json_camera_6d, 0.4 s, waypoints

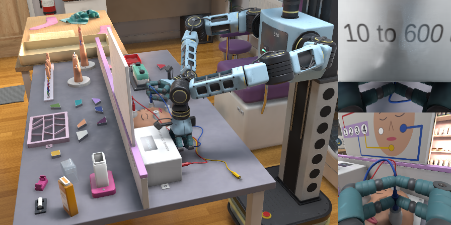R -81 -70 1512, -73 33 -60, -68 -33 65, 0, tips 19 -4 108, 19 7 109, -19 10 107, -19 -8 107. L 42 129 1315, 3 88 47, -25 -45 86, 2, tips 19 10 106, 19 -8 106, -19 -6 109, -19 6 109. Base. Camera 1561, -4 -88 -47
{"right": {"position": [-0.081, -0.070, 1.512], "rotation": [-0.014, -0.887, -0.462, -0.684, -0.329, 0.651], "gripper": 0.000, "thumb": [0.019, -0.004, 0.108], "index": [0.019, 0.007, 0.109], "middle": [-0.019, 0.010, 0.107], "ring": [-0.019, -0.008, 0.107]}, "left": {"position": [0.042, 0.129, 1.315], "rotation": [-0.967, 0.147, -0.210, -0.254, -0.450, 0.856], "gripper": 0.002, "thumb": [0.019, 0.010, 0.106], "index": [0.019, -0.008, 0.106], "middle": [-0.019, -0.006, 0.109], "ring": [-0.019, 0.006, 0.109]}, "base": [0.000, 0.000, 0.000]}

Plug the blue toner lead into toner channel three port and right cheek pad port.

{"right": {"position": [-0.071, -0.082, 1.519], "rotation": [-0.015, -0.886, -0.463, -0.684, -0.328, 0.651], "gripper": 0.031, "thumb": [0.019, -0.023, 0.109], "index": [0.019, 0.023, 0.109], "middle": [-0.019, 0.024, 0.109], "ring": [-0.019, -0.025, 0.109]}, "left": {"position": [0.046, 0.118, 1.305], "rotation": [-0.967, 0.143, -0.211, -0.254, -0.451, 0.856], "gripper": 0.033, "thumb": [0.019, 0.024, 0.110], "index": [0.019, -0.024, 0.110], "middle": [-0.019, -0.024, 0.109], "ring": [-0.019, 0.024, 0.109]}, "base": [0.000, 0.000, 0.000]}
